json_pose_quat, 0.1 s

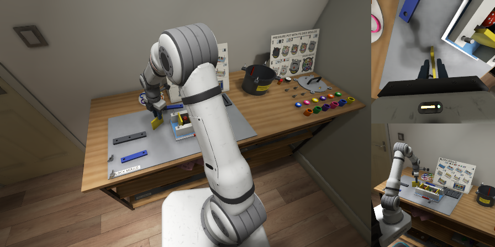R 550 236 82, -1 0 -100, -69 -73 1, 20. Base. Camera 0 142 678, 63 -6 -77, -10 -99 0
{"arm": {"position": [0.550, 0.236, 0.082], "rotation": [0.003, 0.929, -0.370, -0.002], "gripper": 0.020}, "base": [0.000, 0.000, 0.000]}

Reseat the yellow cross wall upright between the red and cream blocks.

{"arm": {"position": [0.549, 0.236, 0.075]}}
